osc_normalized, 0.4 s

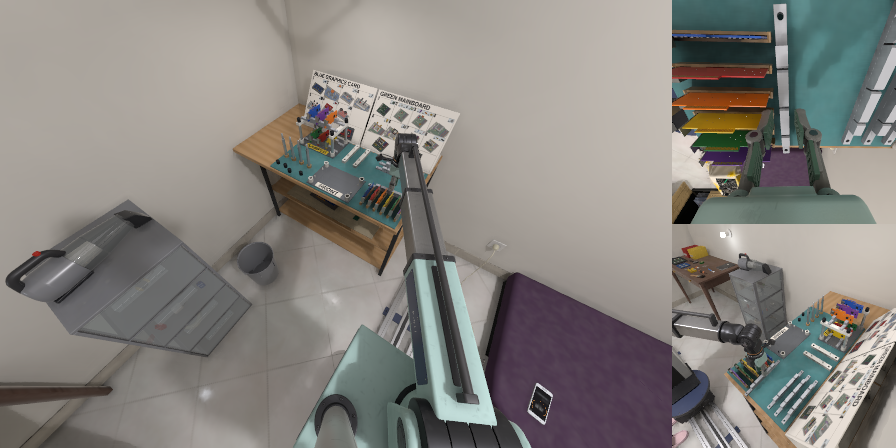R 782 401 68, 0 0 -100, 100 6 0, 28. Base. Camera 15 210 826, 47 32 -82, 56 -83 0

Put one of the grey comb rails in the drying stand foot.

[0.000, 0.000, -0.128, 0.000, 0.000, 0.000, 0.42, 0.000, 0.000, 0.000]
